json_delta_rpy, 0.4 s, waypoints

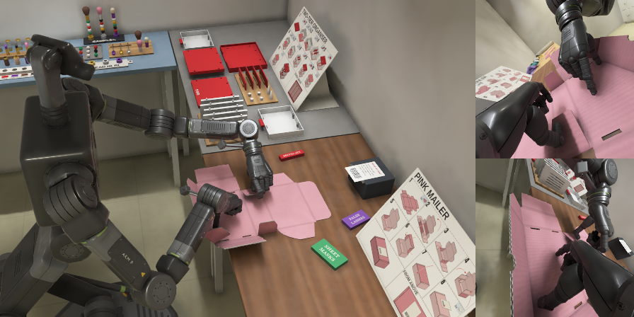R 436 -20 814, 1 1 -100, 61 79 2, 66, tips 16 -11 122, 15 98 125, 6 43 74, -10 40 66, -21 39 60. L 560 36 832, 1 -34 -94, -2 94 -34, 29, tips 15 -16 107, 16 -77 108, 6 -43 74, -10 -40 66, -22 -39 59. Base. Camera 180 -1197 2088, 19 74 -65, 97 -24 1

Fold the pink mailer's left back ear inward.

{"right": {"position": {"x": -2.4, "y": -1.7, "z": -8.7}, "rotation": {"roll": -0.7, "pitch": 0.5, "yaw": -0.5}, "grip": 0.54, "thumb": {"thumb_x": 0.5, "thumb_y": 2.5, "thumb_z": 0.9}, "index": {"index_x": 0.4, "index_y": -7.1, "index_z": 1.9}, "middle": {"middle_x": 0.0, "middle_y": 0.0, "middle_z": 0.1}, "ring": {"ring_x": -0.1, "ring_y": 0.0, "ring_z": 0.1}, "little": {"little_x": 0.2, "little_y": 0.0, "little_z": 0.2}}, "left": {"position": {"x": 0.4, "y": -3.9, "z": -5.6}, "rotation": {"roll": 0.0, "pitch": -0.1, "yaw": 0.1}, "grip": 0.29, "thumb": {"thumb_x": 0.5, "thumb_y": -0.2, "thumb_z": -0.2}, "index": {"index_x": -0.2, "index_y": 0.0, "index_z": -0.1}, "middle": {"middle_x": 0.0, "middle_y": 0.6, "middle_z": 0.1}, "ring": {"ring_x": -0.3, "ring_y": 0.0, "ring_z": 0.4}, "little": {"little_x": 1.0, "little_y": 0.2, "little_z": 0.7}}, "base": {"forward": -0.2, "left": 0.0, "turn_left": 0.0}}
